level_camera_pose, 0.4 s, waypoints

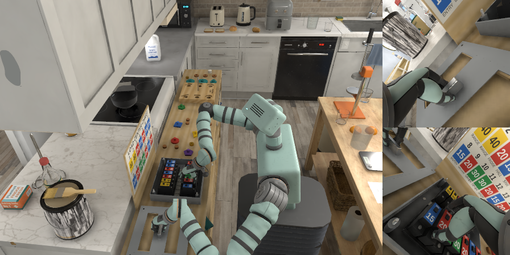R -60 1096 1053, 0 100 3, -99 -1 13, 43, tips 12 11 105, 17 66 106, 3 67 105. L -183 1139 800, 0 100 0, 99 0 -13, 9, tips 13 -30 106, 18 -53 107, 2 -52 108. Base. Camera 2012, -2 58 81, 100 4 0
R485774513500600503401499513043t500500500i500500500m500500500 L454785450500600500599500487009t500500500i500500500m500500500 B500500500

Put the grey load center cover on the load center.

R485775513500600503401499513028t501522496i500485498m500493499 L454785450500600500599500487000t497496498i499507499m501507497
